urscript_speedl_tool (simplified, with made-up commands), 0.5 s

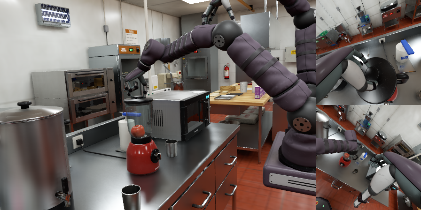R 284 -150 1135, 0 100 0, -86 0 52, 114, tips 15 -24 137, 21 109 141, 4 109 141, -13 110 136, -28 111 118. L -109 155 1193, 5 98 21, 98 -1 -19, 29, tips 16 -9 140, 16 -68 140, 7 -37 65, -9 -37 57, -23 -35 52. Camera 537, -1 17 99, 100 6 0

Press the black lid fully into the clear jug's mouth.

right: speedl(in_tool([0.000, 0.003, 0.001, 0.00, 0.00, 0.00]), a=5)
right: rq_move(0)
right: set_thumb([0.000, 0.000, 0.000])
right: set_index([0.000, 0.000, 0.000])
right: set_middle([0.000, 0.000, 0.000])
right: set_ring([0.000, 0.000, 0.000])
right: set_little([0.000, 0.000, 0.000])
left: speedl(in_tool([0.010, 0.000, -0.040, 0.00, 0.00, 0.00]), a=5)
left: rq_move(177)
left: set_thumb([-0.001, 0.053, 0.006])
left: set_index([-0.004, -0.054, 0.013])
left: set_middle([0.000, 0.000, 0.000])
left: set_ring([0.000, 0.000, 0.000])
left: set_little([0.000, 0.000, 0.000])
